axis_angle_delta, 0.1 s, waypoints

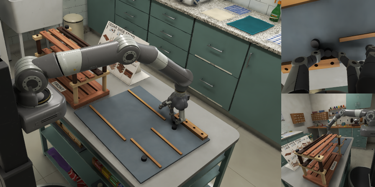R 734 -228 32, 0 -1 -100, 27 96 -1, 21, tips 0 -24 175, 30 117 163, 0 21 177, -30 116 165. Base. Camera -329 -988 1131, 57 57 -59, 74 -67 8

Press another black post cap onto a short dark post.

position: 0.0 0.2 4.2; rotation: 0.89 -0.45 0.00 0.5; gripper: 0.6; thumb: 0.0 1.4 -0.5; index: 0.0 -1.3 0.9; middle: 0.0 -2.2 -0.8; ring: 0.0 -1.2 0.7
base: 0.0 0.0 0.0
